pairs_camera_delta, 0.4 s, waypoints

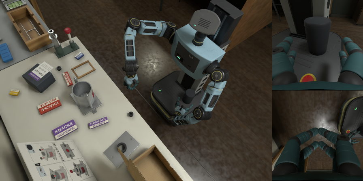R -35 -29 1334, -2 51 86, 80 -51 32, 0, tips 19 -5 130, 19 8 131, -19 9 130, -19 -4 130. L 416 108 1697, 53 -61 58, 84 49 -25, 110, tips 19 63 131, 19 -63 131, -19 -63 131, -19 63 131. Base. Camera 1839, 3 -51 -86

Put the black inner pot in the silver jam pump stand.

R: position x=+0 y=+0 z=+0 rotation rx=+0.1 ry=+0.0 rz=+0.0 thumb thumb_x=+0 thumb_y=+1 thumb_z=+0 index index_x=+0 index_y=-4 index_z=-1 middle middle_x=+0 middle_y=-3 middle_z=-1 ring ring_x=+0 ring_y=+3 ring_z=-1 | L: position x=+50 y=-57 z=+56 rotation rx=-0.2 ry=-0.1 rz=+0.0 grip=+1 thumb thumb_x=+0 thumb_y=+0 thumb_z=+0 index index_x=+0 index_y=+0 index_z=+1 middle middle_x=+0 middle_y=+0 middle_z=+1 ring ring_x=+0 ring_y=+0 ring_z=+1 | base forward=+0 left=+0 turn_left=+0.0
